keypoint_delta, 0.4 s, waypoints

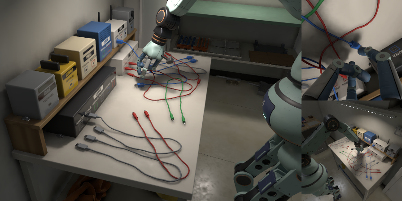R -6 516 1010, -34 94 -10, -90 -35 -26, 36, tips 0 28 102, 21 12 147, -21 13 146. Base. Camera 565, 2 54 84, 100 -4 0

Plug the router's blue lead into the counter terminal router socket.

R503541489505502501497499498t500500501i500500500m500500500 B500500500
